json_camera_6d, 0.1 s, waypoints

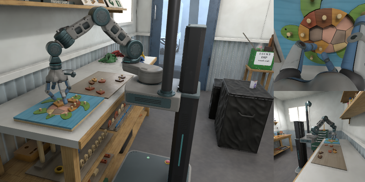R -425 31 1113, -3 93 35, -82 18 -54, 25, tips 0 -22 157, 124 0 139, 0 22 158, -123 0 139. Base. Camera 1309, 3 -93 -36
{"arm": {"position": [-0.425, 0.031, 1.113], "rotation": [0.565, 0.310, -0.764, -0.824, 0.176, -0.538], "gripper": 0.025, "thumb": [0.000, -0.022, 0.157], "index": [0.124, 0.000, 0.139], "middle": [0.000, 0.022, 0.158], "ring": [-0.123, 0.000, 0.139]}, "base": [0.000, 0.000, 0.000]}

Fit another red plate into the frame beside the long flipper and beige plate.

{"arm": {"position": [-0.407, 0.021, 1.129], "rotation": [0.558, 0.308, -0.770, -0.829, 0.177, -0.530], "gripper": 0.025, "thumb": [0.000, -0.022, 0.157], "index": [0.124, 0.000, 0.139], "middle": [0.000, 0.022, 0.158], "ring": [-0.124, 0.000, 0.139]}, "base": [0.000, 0.000, -0.001]}
